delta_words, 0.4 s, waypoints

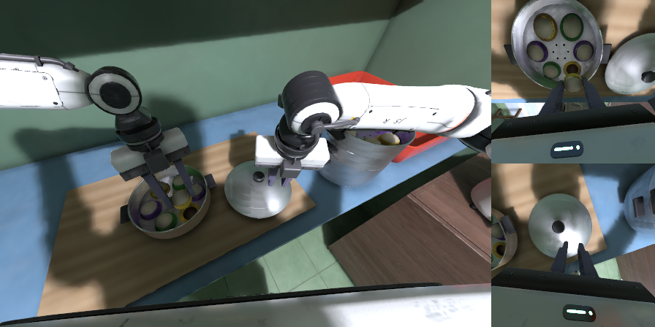R 85 366 246, 1 98 20, 100 0 -7, 24. L -166 373 202, 12 98 -17, 83 0 56, 46. Base. Head -4 50. Camera 490, 0 77 64, 100 0 0

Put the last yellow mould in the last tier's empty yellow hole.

R right 1 L down 50 close 5 B500500500
